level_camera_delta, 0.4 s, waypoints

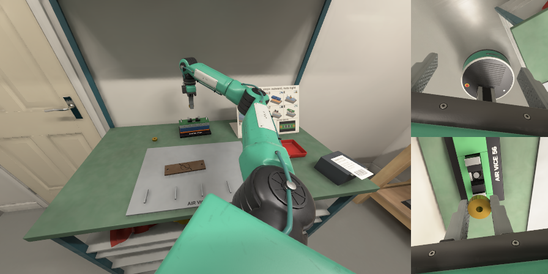R -82 320 757, 0 100 0, 22 0 -98, 28. L -633 182 59, 0 100 0, 53 0 85, 110. Base. Head -58 36. Camera 508, 0 59 81, 100 0 0

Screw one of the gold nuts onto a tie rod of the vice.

R580508520500501499490 L500500500500500500500 B500500500
